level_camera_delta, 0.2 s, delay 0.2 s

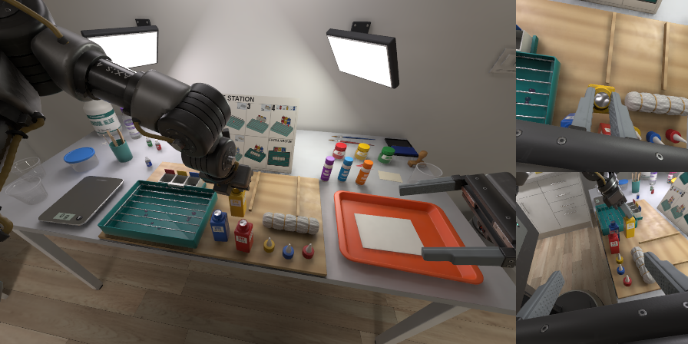R 251 259 194, -88 42 23, 24 -3 97, 110. L -60 388 396, 12 86 49, 97 1 -26, 21. Camera 560, 0 65 76, 100 0 0

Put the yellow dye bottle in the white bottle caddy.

R499500500 L438482539500500500489
